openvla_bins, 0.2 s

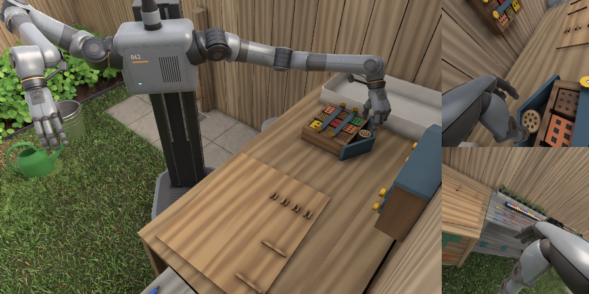R -487 -47 954, 6 73 68, 37 62 -69, 96, tips 17 -13 122, 29 106 123, 6 107 125, -18 107 121. L 593 -96 1250, 3 72 69, -21 -67 71, 37, tips 17 -9 124, 27 -82 125, 6 -44 75, -13 -40 66. Base. Camera 946, -5 -73 -68

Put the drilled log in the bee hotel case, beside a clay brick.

128 128 128 128 128 128 255 128 128 128 128 128 128 128 128 128 128 128 128 112 102 123 126 129 127 99 128 128 128 128 128 128 128 128 128 128 128 128 128 128 128
